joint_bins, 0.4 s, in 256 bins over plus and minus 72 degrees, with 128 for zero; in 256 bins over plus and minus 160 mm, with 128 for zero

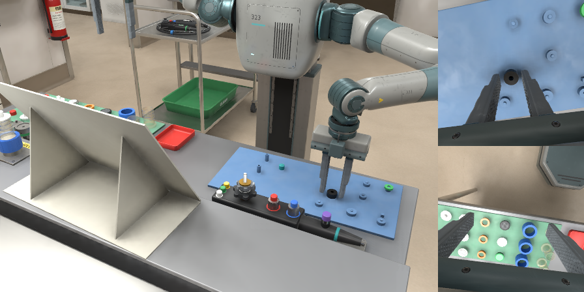R joints 22 114 -2 123 -60 95 -151, 344 -495 1131, 0 0 -100, 0 100 0, 128. L joints 86 57 -90 108 87 -87 49, 572 343 880, 0 0 -100, 2 100 0, 38. Torso joints 657. Base. Camera 1447 462 1520, -76 -39 -52, -45 89 -1

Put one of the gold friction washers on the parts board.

128 128 128 128 128 128 128 255 140 123 132 123 139 116 129 75 129 128 128 128
